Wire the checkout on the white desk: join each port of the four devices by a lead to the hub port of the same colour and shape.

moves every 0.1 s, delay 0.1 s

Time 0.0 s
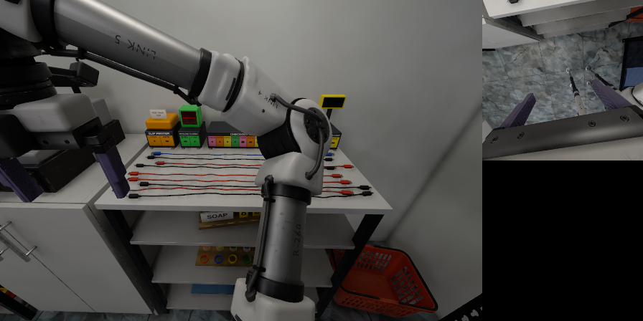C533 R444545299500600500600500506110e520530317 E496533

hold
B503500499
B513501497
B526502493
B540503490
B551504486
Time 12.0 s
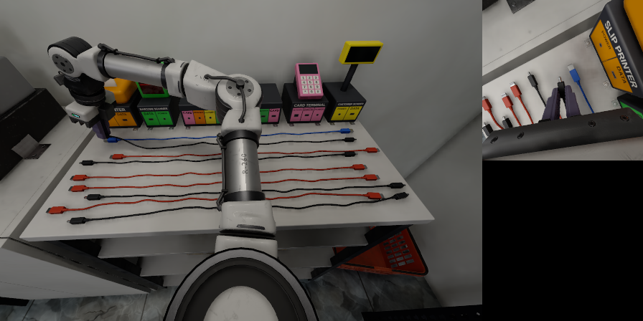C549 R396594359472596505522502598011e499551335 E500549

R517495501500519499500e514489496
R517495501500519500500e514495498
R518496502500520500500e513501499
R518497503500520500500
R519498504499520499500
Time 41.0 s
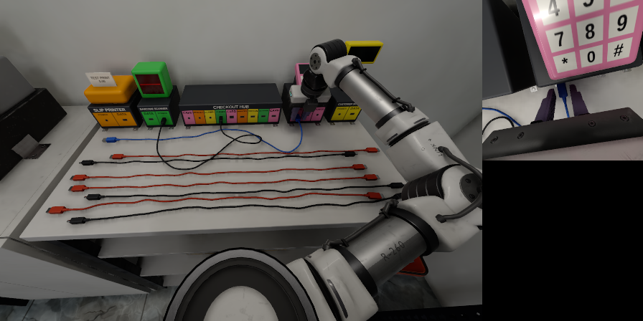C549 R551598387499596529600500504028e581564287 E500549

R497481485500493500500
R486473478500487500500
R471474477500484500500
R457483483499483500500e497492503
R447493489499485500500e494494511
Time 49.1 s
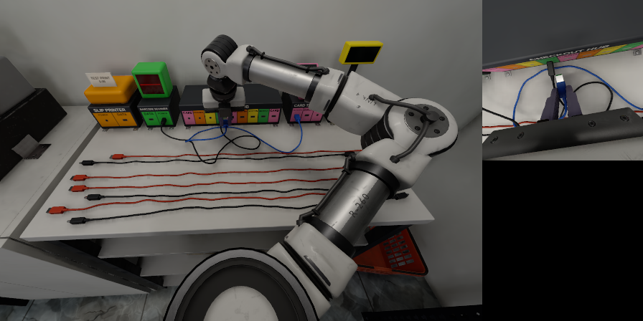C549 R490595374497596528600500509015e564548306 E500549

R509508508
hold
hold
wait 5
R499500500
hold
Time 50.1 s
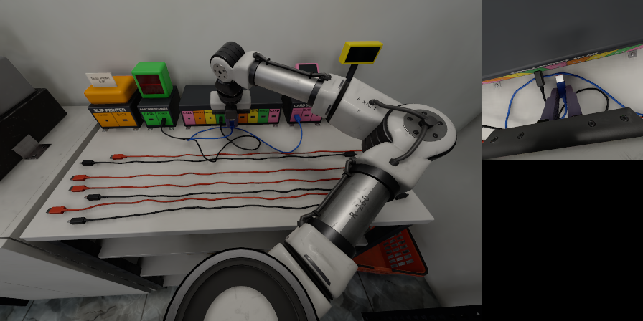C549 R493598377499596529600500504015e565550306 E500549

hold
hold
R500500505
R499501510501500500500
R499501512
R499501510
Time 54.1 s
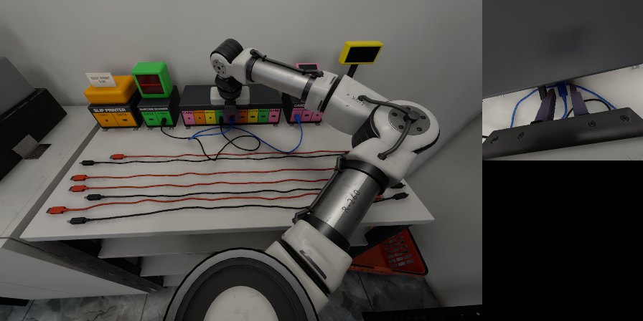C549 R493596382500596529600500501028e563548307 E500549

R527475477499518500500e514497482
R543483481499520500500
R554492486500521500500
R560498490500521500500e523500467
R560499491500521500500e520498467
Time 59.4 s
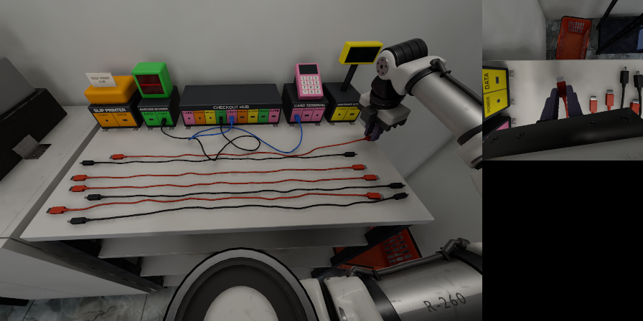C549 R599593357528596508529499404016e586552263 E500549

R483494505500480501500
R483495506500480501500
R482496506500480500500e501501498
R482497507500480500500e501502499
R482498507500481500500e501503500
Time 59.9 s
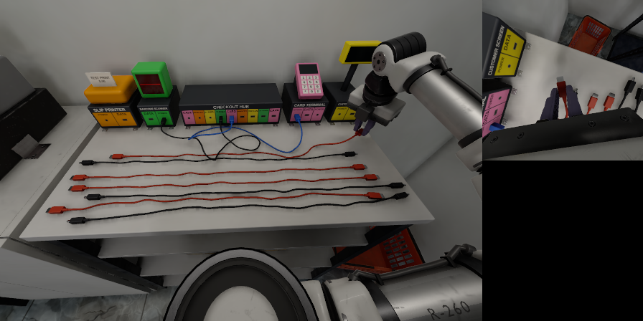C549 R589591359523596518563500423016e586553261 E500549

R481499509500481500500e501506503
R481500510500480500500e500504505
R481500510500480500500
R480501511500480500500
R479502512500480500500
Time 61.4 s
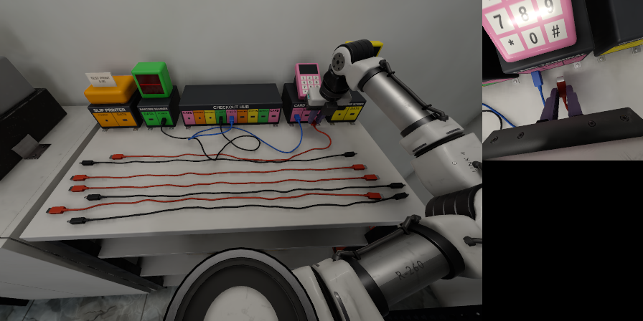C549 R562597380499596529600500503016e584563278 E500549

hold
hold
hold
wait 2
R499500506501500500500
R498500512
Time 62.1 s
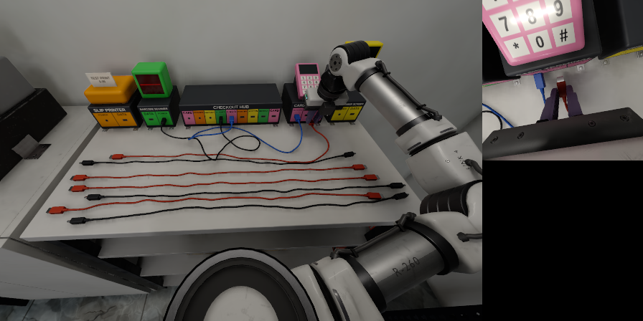C549 R561598382499596529600500504016e584563280 E500549

R498501514501500500500
R499501512502500500500
R500501510
R500500509502500500500
R500500511502500500500
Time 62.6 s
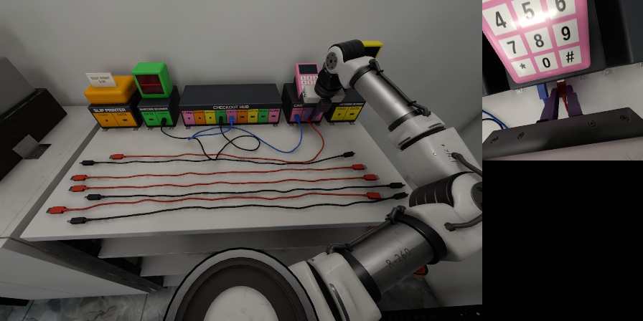C549 R561598387498595530600500504016e583564284 E500549

R499501512503500500500e498499504
hold
hold
R500501509
hold
hold
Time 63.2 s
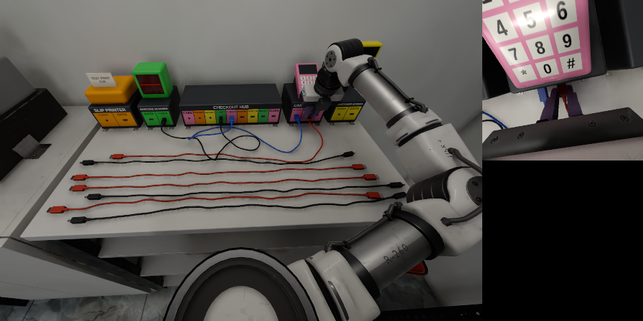C548 R561598388498595530600500505016e582563286 E500549

R499501507503501500500
R499500504502501500500
R499500501501501500500
R500500499500500500500
hold
hold
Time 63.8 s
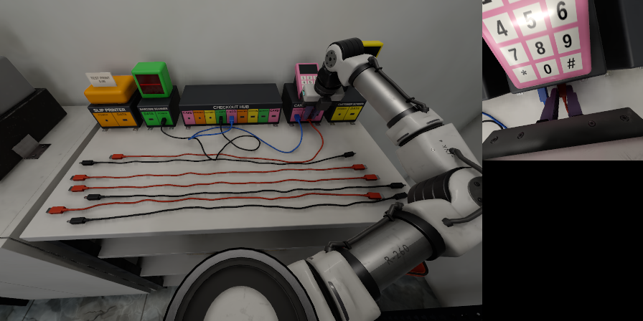C549 R561598387499596529600500504016e582563284 E500549

R499500499
hold
R499500499499500500513
hold
hold
hold
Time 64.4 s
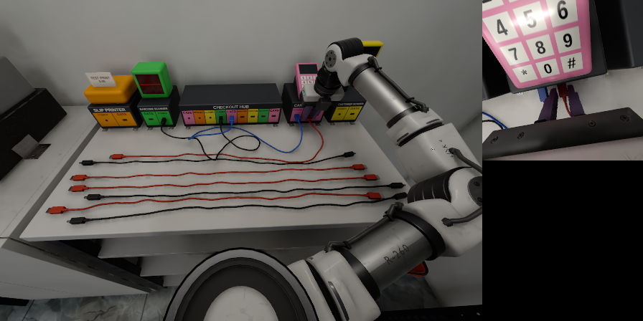C549 R561598387499596529600500504029e582563285 E500549

hold
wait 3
R500490493500497500500
R498481485500493500500
R487474477500488500500
R473475475500485500500e503490487
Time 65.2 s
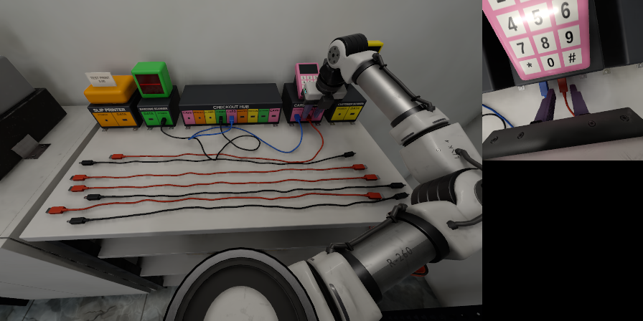C549 R560594384498596529600500508029e583562283 E500549

R458483479500484500500e500491495
R448492485500485500500e498496503
R443499489500485500500e495499512
R442500490500486500500e494498514
R442500490500486500500e492497517
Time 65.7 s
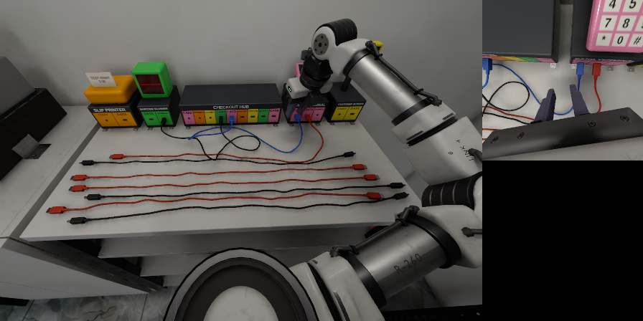C549 R537587375490596528593499536029e582558283 E500549

R442499489500486501500e491498519
R443500489499486501500e489498522
R443500489499486500500e487497524
R443500490500486500500e485496525
R443499490500486500500e483496526
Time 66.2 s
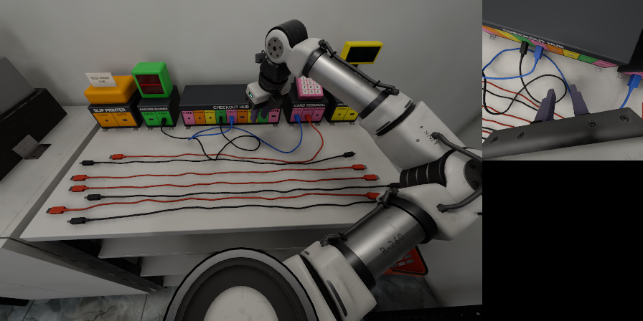C549 R508587369484596524582500557029e576557294 E500549

R443499489500486501500e481496527
R443499489500486501500e478494528
R443500489500486500500
R443500489500486500500
R443500489500486500500e469496531
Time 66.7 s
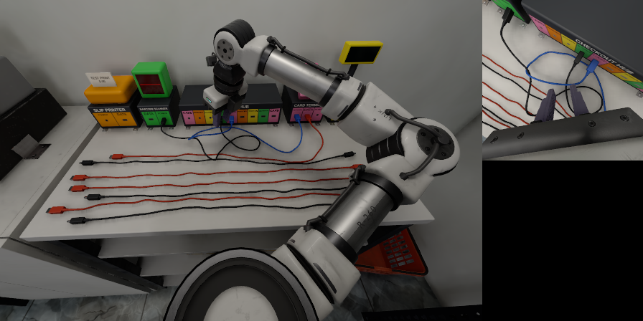C549 R482586365479596520568500574029e567554305 E500549

R443499489500486501500e467495529
R443499489500486500500e464494529
R443499489500486500500e462496528
R443499489500486500500e460496526
R443500489500486501500e458498524
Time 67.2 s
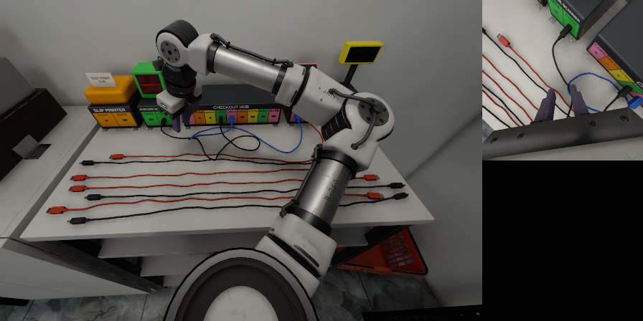C549 R451586359475596513546500589029e546552323 E500549

R444500489500485501500e455498523
R444502489500485500500e454500521
R445507489500484500500e454503519
R446513489500484501500e454508517
R450519489500483501500e457513515
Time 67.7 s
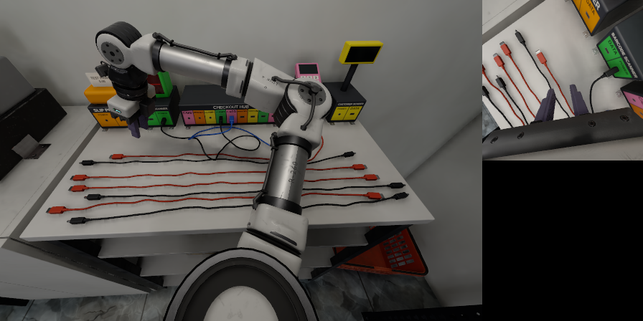C549 R423588353472596506521500598029e523552333 E500549

R455523489500483501500e461515512
R466521491500486500500
R477516494500491500500
R489509497500495500500
hold
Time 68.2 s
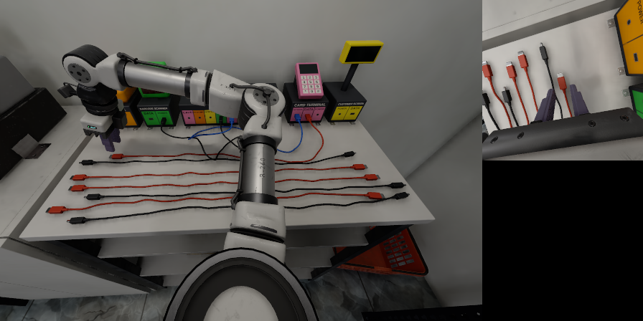C549 R405596349471596499499501600029e510557337 E500549

hold
hold
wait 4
R500510501
R499520501
R499524501
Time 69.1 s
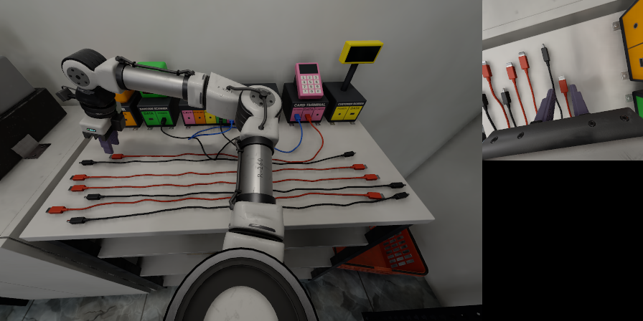C549 R404600349471596498497501600029e509560337 E500549

R500519500e503506501
R500510500
R500503500
hold
R500501500500500501471
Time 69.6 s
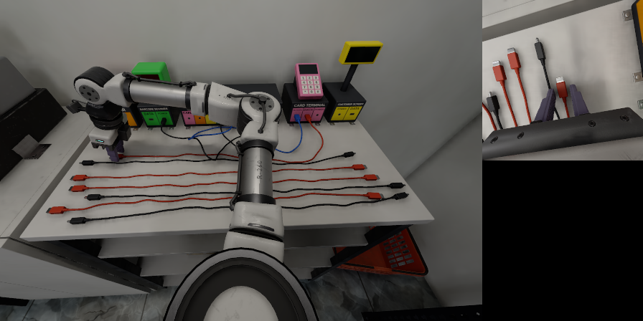C549 R404606349471596498497501600029e510562338 E500549

hold
hold
hold
hold
hold
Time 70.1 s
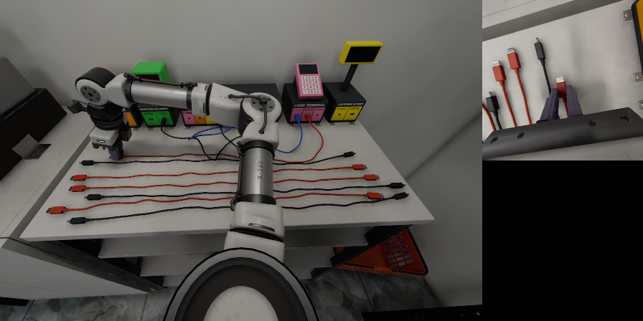C549 R404607349470596498497501600016e510562338 E500549

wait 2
R502488500500502499500
R506475501500504500500
R513464501501506500500
R521462502500509500500e518477492
R533468503500514500500
R544477506500518500500
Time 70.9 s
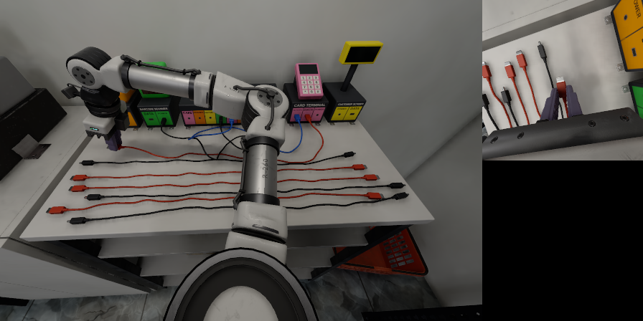C549 R409594349471596501505500600016e514556336 E500549

R552485507500520500500e546489484
R554489507499520500500e547490481
R555491506499520499500e546491479
R555492507500520499500e544493477
R555494508500520500500e544494474
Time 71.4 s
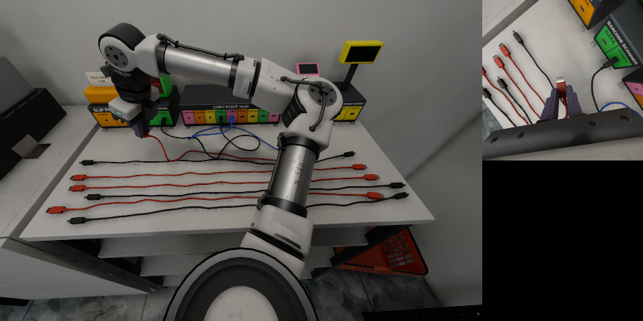C549 R436585353473596512541500591016e540549325 E500549

R556495509500521500500
R557496510500521500500
R557497511500520499500e537499470
R557499512500520499500e534499469
R558500513500520500500e532500468
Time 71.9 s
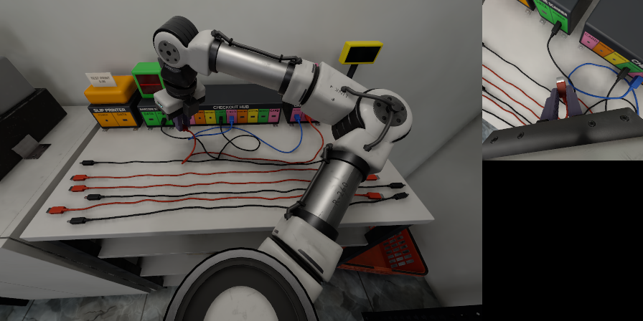C549 R465583357479595521570500571016e560548310 E500549

R558502513500520500500e530504469
R559504514500520500500e526503469
R558506515500520500500e523504471
R558507516500520500500e520504473
R557509516500519500500e517506476
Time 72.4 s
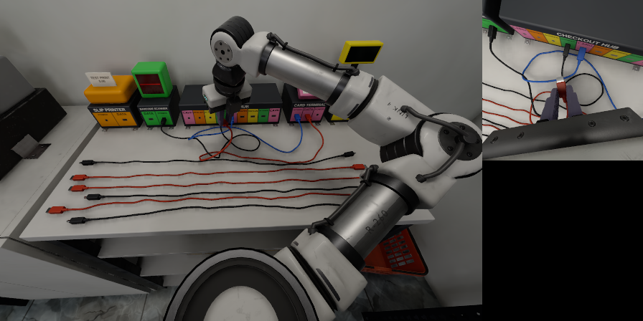C549 R491585363486595526589500546016e571550298 E500549

R555511517500518499500e514505478
R552513519500516499500e511506483
R547515520500515500500e508507489
R542518520500513500500e507509492
R536519520500511500500e504509497
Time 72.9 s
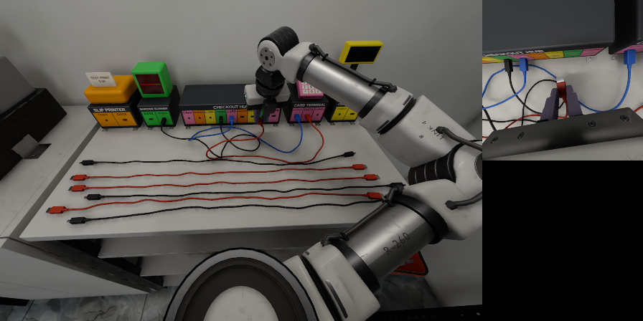C549 R520591373495596529599501515016e579554287 E500549

R528517517500508499500
R520513513500506500500
R511507508
R504502503
hold
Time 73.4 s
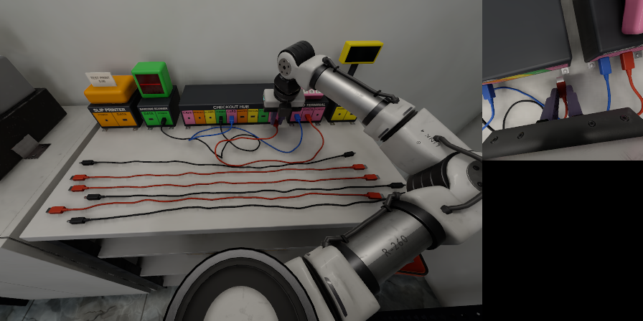C549 R531598380498596529600501504016e579557287 E500549

hold
hold
R500500500
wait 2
R499500506501501500500
R499500512
R499501514501500499500
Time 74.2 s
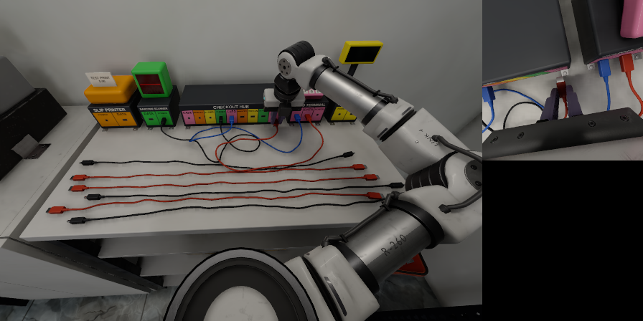C549 R531598382498595530600501504016e579557289 E500549

R499501512501500499500
R499500510502500500500
R499501510
R499501512503500500500
R499501513504500500500
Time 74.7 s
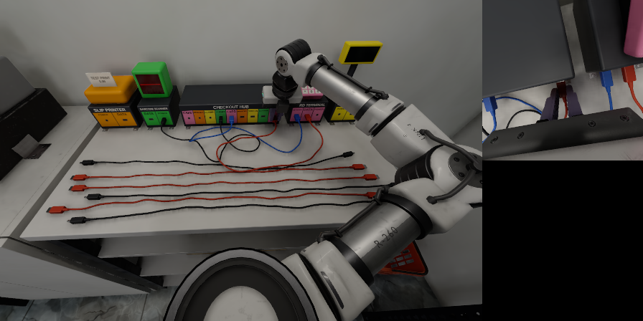C549 R530598386499595531600500504016e577558293 E500549

hold
hold
R500501507502500500500e500498499
R500500504501500500500e501497497
R500500501500500500500
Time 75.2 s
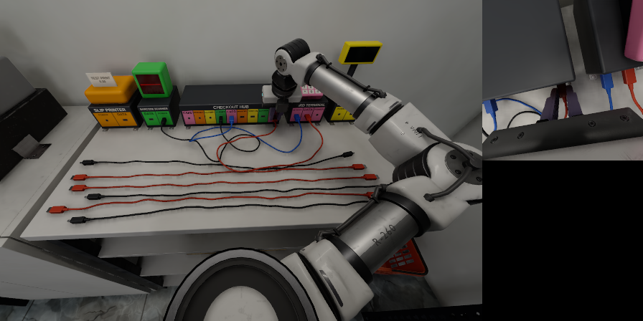C549 R530598387499595530600500504016e577558293 E500549

R500500499
R500500498
hold
hold
R500500499499500500513
hold
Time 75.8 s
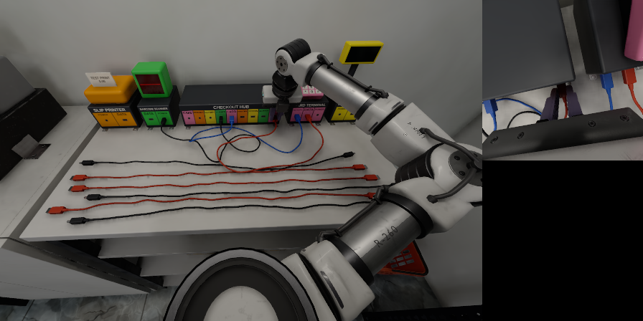C549 R531598386499595531600500504016e577557292 E500549

hold
hold
hold
hold
R500490492500503500500
R502480484500507500500
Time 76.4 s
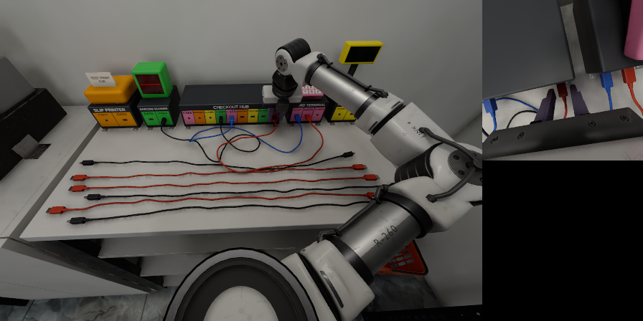C549 R531598386499595530600500503029e577557292 E500549

R507473477500513500500e503479482
R513475476500518500500
R519483480500520500500
R523492485500521501500
R526498488499521501500
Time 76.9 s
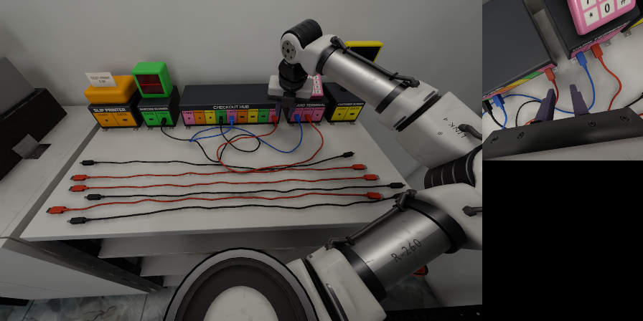C549 R536587375507595529597500477029e579549284 E500549

R527500489499521500500
R527500489499521500500e502491486
R526499489500521500500e501490486
R526498489500521500500e501491486
R526499488500521500497
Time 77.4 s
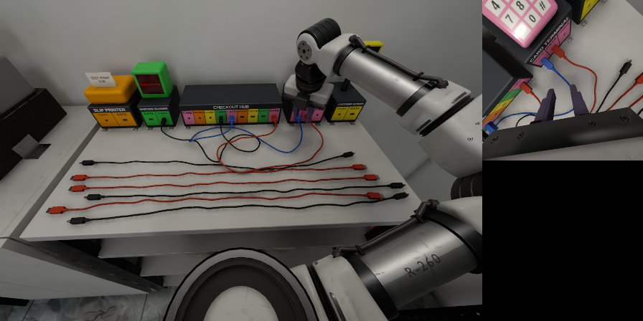C549 R551586369518596524580500440029e580545276 E500549

R526499488500521500500
R526499488500521500500
R525499489500521500500
R525499488500520500500e500493490
R526500488500520500500e499492490
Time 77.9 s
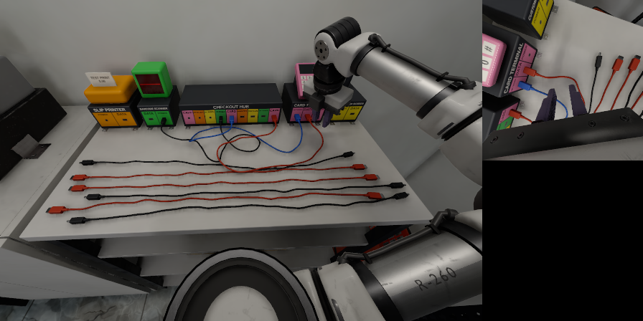C549 R564586363525596516554500416026e581543270 E500549

R526501487500521500500
R528507485499521500500
R529512484499521500500
R531519482500520500500
R531522481500519500500e506506485
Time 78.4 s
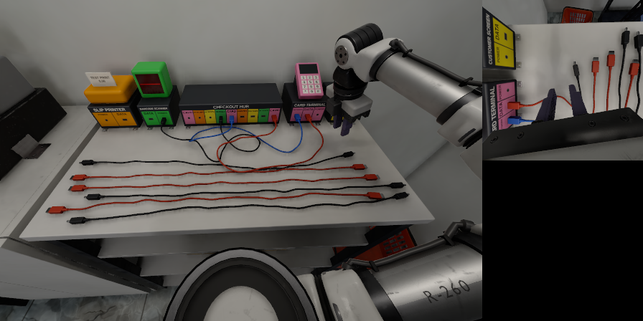C549 R578590355529596506520500402026e582543265 E500549

R526522484500515500500e505505487
R519517488500511500500
R510510494
R504503498
hold
